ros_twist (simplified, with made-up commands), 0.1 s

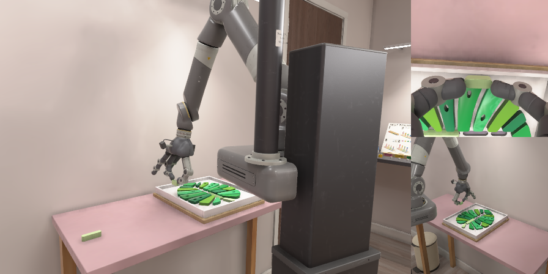R 460 196 959, 0 18 -98, 96 28 5, 30, tips 0 -29 158, 30 116 164, 0 24 160, -30 115 164. Base. Camera -535 515 1259, 91 -41 -12, -41 -91 1

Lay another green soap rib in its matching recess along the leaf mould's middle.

twist: {linear: {x: 0.162, y: -0.207, z: 0.001}, angular: {x: -0.03, y: 0.00, z: -0.01}}
gripper: {position: 0.015}
thumb: {thumb_x: 0.000, thumb_y: 0.000, thumb_z: 0.000}
index: {index_x: 0.000, index_y: 0.000, index_z: 0.000}
middle: {middle_x: 0.000, middle_y: 0.000, middle_z: 0.000}
ring: {ring_x: 0.000, ring_y: 0.000, ring_z: 0.000}
cmd_vel: {linear: {x: 0.000, y: 0.000}, angular: {z: 0.00}}
